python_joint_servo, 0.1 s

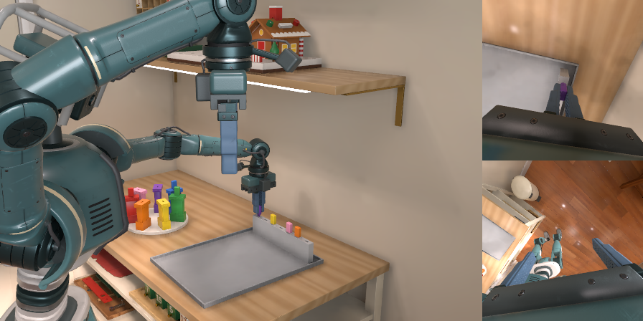R joints -16 145 43 78 -39 110 -153, 389 -283 540, 0 0 -100, 0 -100 0, 110. L joints 74 67 -81 53 -92 81 109, 466 604 95, 0 0 -100, 83 56 1, 11. Torso joints 469. Base. Camera 402 -987 737, 0 96 -28, 100 -1 -1
right.servo_j([-0.281, 2.524, 0.759, 1.357, -0.686, 1.922, -2.671])
right.gripper.move(0.110)
left.servo_j([1.284, 1.173, -1.408, 0.918, -1.597, 1.417, 1.905])
left.gripper.move(0.011)
torso.move(0.469)
base.move(0.000, 0.000, 0.000)

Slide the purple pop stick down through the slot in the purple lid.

left.servo_j([1.370, 1.197, -1.387, 0.957, -1.630, 1.520, 1.923])
left.gripper.move(0.000)
